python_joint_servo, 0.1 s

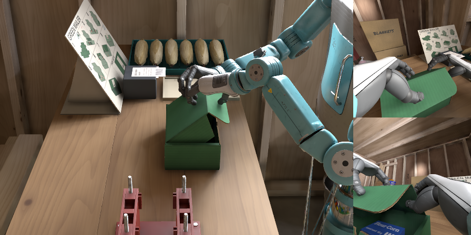R joints 23 33 -44 94 11 13 63, 517 -60 130, 36 85 -37, 72 0 70, 2, tips 15 40 123, 21 56 124, 4 58 123. L joints 29 22 -36 122 23 -71 59, 472 29 159, 8 -57 -82, -99 2 -11, 55, tips 15 -13 124, 21 -82 126, 4 -84 125. Torso joints 354. Base. Camera 565 1239 772, -1 -88 -48, -100 1 0
right.servo_j([0.402, 0.579, -0.761, 1.632, 0.196, 0.233, 1.101])
right.gripper.move(0.002)
right.move_thumb(0.015, 0.040, 0.123)
right.move_index(0.021, 0.056, 0.124)
right.move_middle(0.004, 0.058, 0.123)
left.servo_j([0.507, 0.378, -0.621, 2.125, 0.410, -1.247, 1.032])
left.gripper.move(0.055)
left.move_thumb(0.015, -0.013, 0.124)
left.move_index(0.021, -0.082, 0.126)
left.move_middle(0.004, -0.084, 0.125)
torso.move(0.354)
base.move(0.000, 0.000, 0.000)

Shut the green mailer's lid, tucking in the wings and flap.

right.servo_j([0.402, 0.579, -0.763, 1.627, 0.195, 0.230, 1.100])
right.gripper.move(0.000)
right.move_thumb(0.018, 0.051, 0.119)
right.move_index(0.020, 0.047, 0.120)
right.move_middle(0.005, 0.051, 0.120)
left.servo_j([0.426, 0.395, -0.638, 2.143, 0.288, -1.098, 1.009])
left.gripper.move(0.049)
left.move_thumb(0.015, -0.018, 0.124)
left.move_index(0.021, -0.079, 0.126)
left.move_middle(0.004, -0.082, 0.125)
